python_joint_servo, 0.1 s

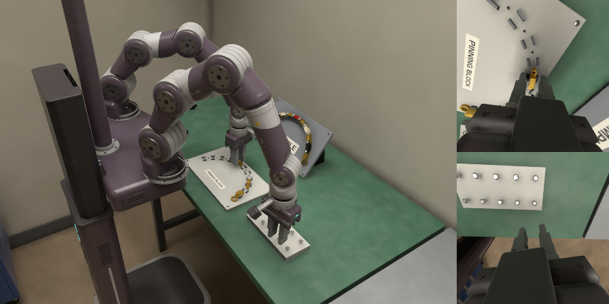R joints 57 22 23 109 0 27 -70, 250 -481 952, 0 0 -100, 22 -97 0, 26. L joints -37 37 28 87 0 28 143, 391 -60 882, 0 1 -100, 96 27 0, 27. Torso joints 743. Base. Camera -244 -1032 1753, 42 69 -59, 86 -52 1
right.servo_j([0.993, 0.376, 0.400, 1.902, -0.005, 0.463, -1.215])
right.gripper.move(0.026)
left.servo_j([-0.644, 0.642, 0.497, 1.510, -0.005, 0.496, 2.498])
left.gripper.move(0.027)
torso.move(0.743)
base.move(0.000, 0.000, 0.000)

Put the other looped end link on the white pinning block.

right.servo_j([0.994, 0.375, 0.400, 1.903, -0.005, 0.463, -1.216])
left.servo_j([-0.646, 0.630, 0.495, 1.518, -0.006, 0.501, 2.500])
